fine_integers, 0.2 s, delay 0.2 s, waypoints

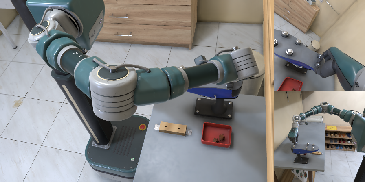R 584 -61 204, 0 0 -100, 6 100 0, 11, tips 15 28 125, 15 63 126, 7 45 62, -10 43 56, -22 42 51. Base. Camera 545 -635 896, -29 55 -78, 95 28 -16
58441,-6139,20426,885,31376,-35,1078,1539,2847,12457,1534,6332,12569,665,4517,6249,-1030,4291,5563,-2215,4206,5075,0,0,0

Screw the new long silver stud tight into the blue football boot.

58478,-5998,20365,-12906,28606,-102,1574,1544,2558,12455,1533,6912,12525,666,4392,7106,-1022,4037,6328,-2117,4006,5638,-52,-24,0
